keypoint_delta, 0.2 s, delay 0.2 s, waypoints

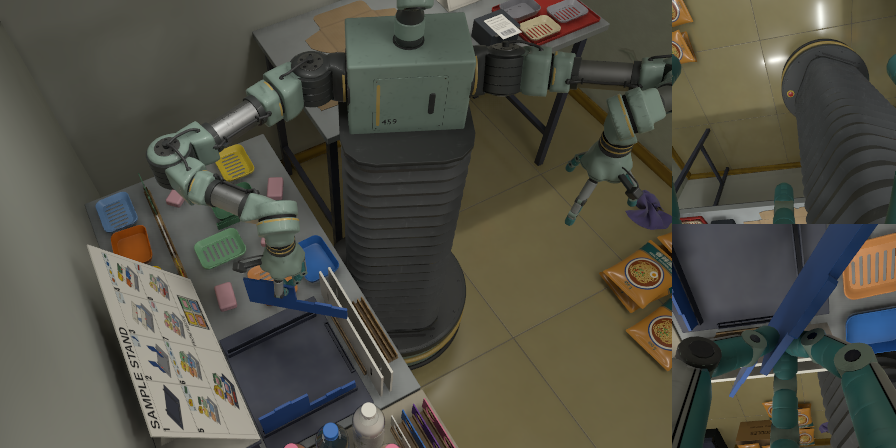R -157 1178 673, -4 100 -4, 20 5 98, 2, tips 0 -12 146, 5 5 146, -6 5 146. L 492 1041 796, 0 100 0, -67 1 -74, 142, tips 0 82 147, 71 -41 147, -71 -41 147. Base. Camera 1419, -3 82 58, 100 4 0

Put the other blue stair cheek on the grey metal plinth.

R429570493512500499492500489t500513493i485490489m515490489 L501500500498499500498501500
